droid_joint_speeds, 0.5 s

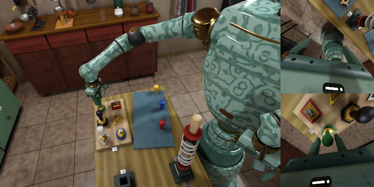R joints 70 58 -89 48 116 -78 -115, 480 -564 100, 0 0 -100, 79 61 0, 46. L joints 90 45 -104 142 102 -99 130, 282 157 220, 4 0 -100, 0 -100 0, 110. Torso joints 383. Base. Camera 687 140 810, -42 -58 -70, -78 63 -6

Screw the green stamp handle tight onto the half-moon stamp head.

[-0.03, -0.01, 0.07, -0.01, -0.03, -0.03, -0.41, 1.00, 0.00, 0.00, 0.00, 0.00, 0.00, 0.00, 0.00, 0.00, 0.000, 0.000, 0.000, 0.000]
